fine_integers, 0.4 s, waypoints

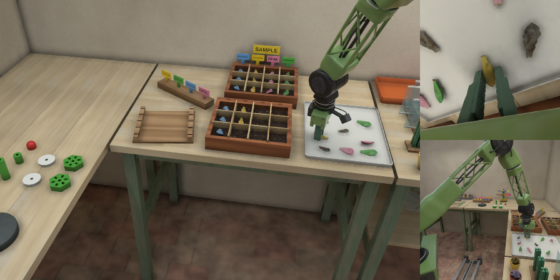R 825 -32 3, 7 -10 -99, -59 80 -13, 17. Base. Camera -31 787 831, 72 -35 -60, -43 -90 1
82487,-3153,299,-9754,29388,-1845,1711,0,0,0

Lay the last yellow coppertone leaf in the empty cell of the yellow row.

82788,-2522,4814,-10386,29147,-1840,1552,8,12,-1
